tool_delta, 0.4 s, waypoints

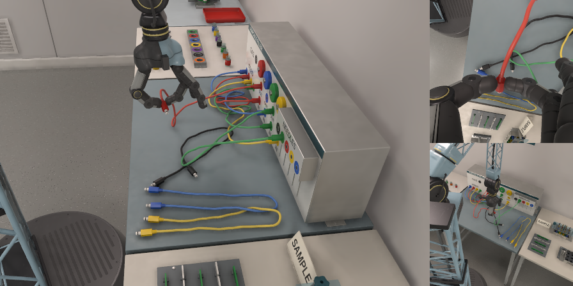R -115 516 815, 5 100 -4, 92 -3 39, 8, tips 0 -18 159, 30 94 177, 0 14 161, -30 94 177. Camera 1566, 2 62 79, 100 -3 0

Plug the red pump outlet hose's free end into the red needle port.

R454538498478509450492t500525482i500500500m500462469r500500500
